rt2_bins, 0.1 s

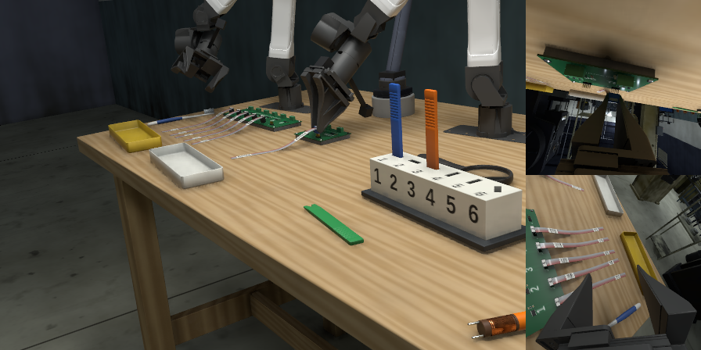R 295 -366 119, 71 44 -55, 70 -38 60, 75. L 278 29 32, 77 -12 -63, 16 99 0, 16. Camera 1161 946 334, -59 -75 -30, -76 64 -10

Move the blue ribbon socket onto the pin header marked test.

0 128 128 128 128 128 128 0 128 128 127 128 126 128 233
